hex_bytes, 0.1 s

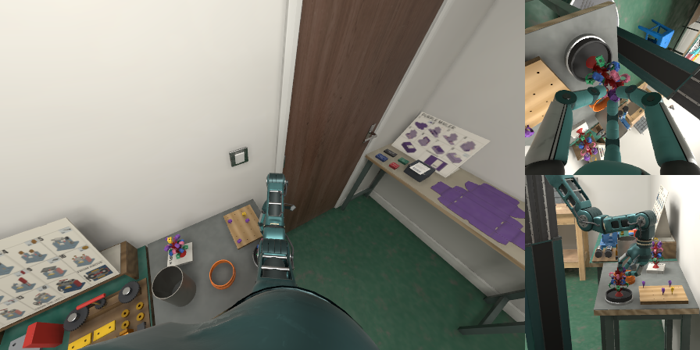R 28 727 338, -16 73 -67, -21 -68 -70, 17, tips 0 -20 152, 13 8 153, -13 7 154. Base. Head 20 47. Camera 880, 0 73 68, 100 0 0

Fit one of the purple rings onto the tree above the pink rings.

804802814800800800FC9800800800800800800800800800800800800800800
